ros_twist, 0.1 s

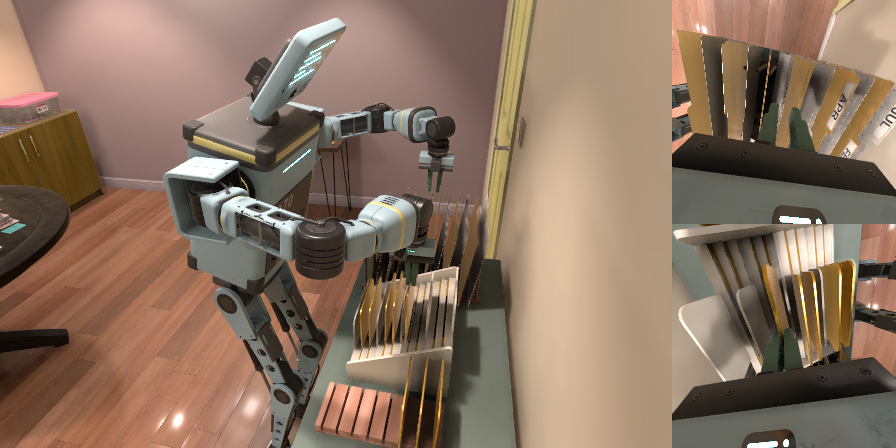R 463 -75 983, 0 0 -100, -99 -11 0, 4. L 437 373 1045, -4 0 -100, 100 9 -4, 17. Base. Camera 647 -995 1686, -34 80 -49, 93 36 -5

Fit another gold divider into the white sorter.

right_twist: {linear: {x: 0.007, y: 0.052, z: 0.004}, angular: {x: 0.00, y: 0.00, z: 0.00}}
right_gripper: {position: 0.000}
left_twist: {linear: {x: 0.000, y: 0.000, z: 0.000}, angular: {x: 0.00, y: 0.00, z: 0.00}}
left_gripper: {position: 0.017}
cmd_vel: {linear: {x: 0.000, y: 0.000}, angular: {z: 0.00}}
